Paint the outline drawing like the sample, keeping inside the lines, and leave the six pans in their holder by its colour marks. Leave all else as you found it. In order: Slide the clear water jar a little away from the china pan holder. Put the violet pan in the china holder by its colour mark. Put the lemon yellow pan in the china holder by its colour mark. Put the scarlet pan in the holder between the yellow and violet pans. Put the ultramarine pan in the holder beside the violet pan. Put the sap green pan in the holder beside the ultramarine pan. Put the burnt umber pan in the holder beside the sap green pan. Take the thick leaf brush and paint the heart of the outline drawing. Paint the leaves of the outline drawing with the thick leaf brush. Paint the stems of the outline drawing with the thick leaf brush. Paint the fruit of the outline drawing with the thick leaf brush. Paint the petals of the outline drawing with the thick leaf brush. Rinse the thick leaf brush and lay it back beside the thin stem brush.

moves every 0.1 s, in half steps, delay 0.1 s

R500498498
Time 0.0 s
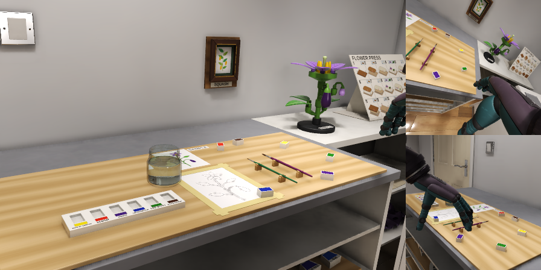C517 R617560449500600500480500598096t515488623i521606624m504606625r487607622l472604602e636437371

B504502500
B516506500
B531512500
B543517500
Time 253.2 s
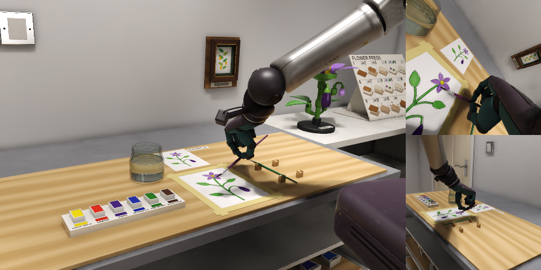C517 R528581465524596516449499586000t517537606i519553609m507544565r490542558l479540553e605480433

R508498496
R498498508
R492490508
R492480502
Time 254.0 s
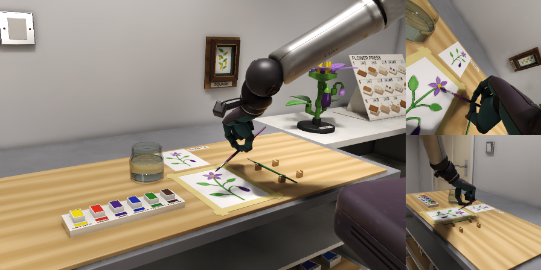C517 R527573465526595518447498585000t517537606i519553609m507544565r490542558l479540553e604475429

R427430483523490469500
R423432481525488467500
R425432481525488467500
R425430481525488467500
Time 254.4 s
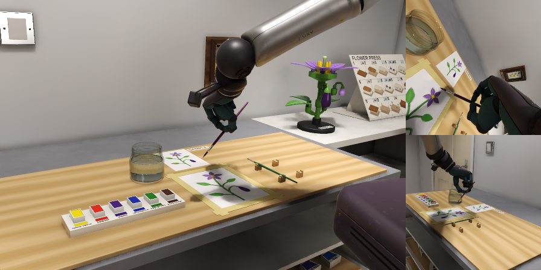C517 R514561463541585533441497581000t517537606i519553609m507544565r490542558l479540553e586472425

R421434483525488469500
R415442483523488471500e405516480
R409460484519490477500e406530486
R406478488513494485500e408540490
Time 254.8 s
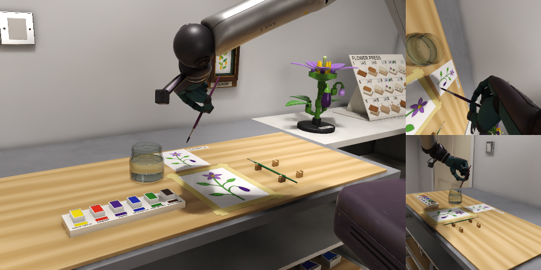C517 R501550461552572547436497576000t517537606i519553609m507544565r490542558l479540553e574472422

R414494490
R428502493
R456502494
R482500497502500500500
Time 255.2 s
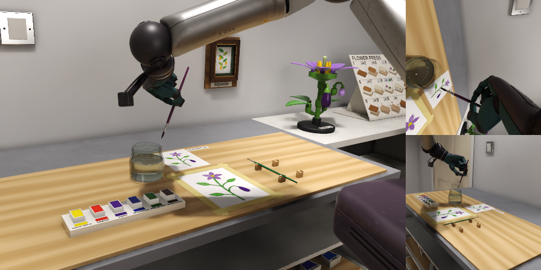C517 R485548459556565551434498575000t517537606i519553609m507544565r490542558l479540553e559479420

hold
hold
R502498498
R500502496
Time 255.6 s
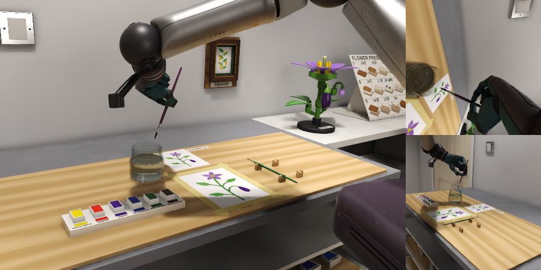C517 R483548459556565552434497575000t517537606i519553609m507544565r490542558l479540553e557480420

R494518492
R489538486
R483554481
R479562477
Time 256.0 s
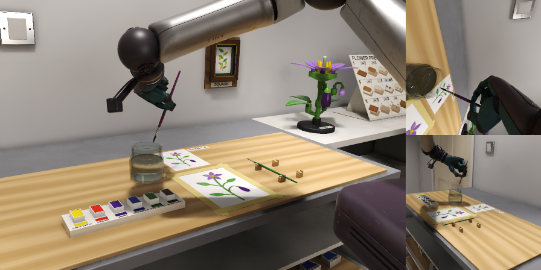C517 R481552458556565552434497575000t517537606i519553609m507544565r490542558l479540553e553484420

R481560479
R483552481
R484534495
R488514506
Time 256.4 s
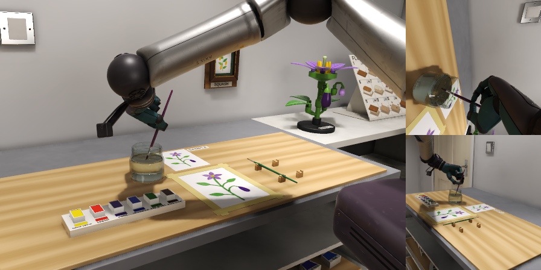C517 R477563455556565552434497575000t517537606i519553609m507544565r490542558l479540553e547490420

R504502496
R519498479
R510496490
R492496510
